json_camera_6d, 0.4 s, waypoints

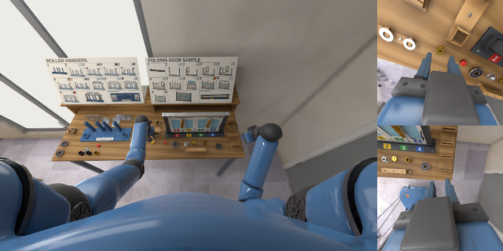R 315 62 744, 0 16 99, 96 -27 5, 26. L -275 92 986, 0 53 85, 96 -23 14, 42. Base. Head 0 58. Camera 956, 0 -53 -85
{"right": {"position": [0.315, 0.062, 0.744], "rotation": [-0.270, -0.951, 0.152, 0.963, -0.266, 0.046], "gripper": 0.026}, "left": {"position": [-0.275, 0.092, 0.986], "rotation": [-0.270, -0.817, 0.509, 0.963, -0.228, 0.145], "gripper": 0.042}, "base": [0.000, 0.000, 0.000], "head": [-0.001, 1.012]}

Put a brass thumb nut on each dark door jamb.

{"right": {"position": [0.316, 0.063, 0.744], "rotation": [-0.270, -0.951, 0.152, 0.963, -0.266, 0.046], "gripper": 0.026}, "left": {"position": [-0.275, 0.123, 1.034], "rotation": [-0.270, -0.817, 0.509, 0.963, -0.228, 0.145], "gripper": 0.038}, "base": [0.000, 0.000, 0.000], "head": [-0.001, 1.012]}
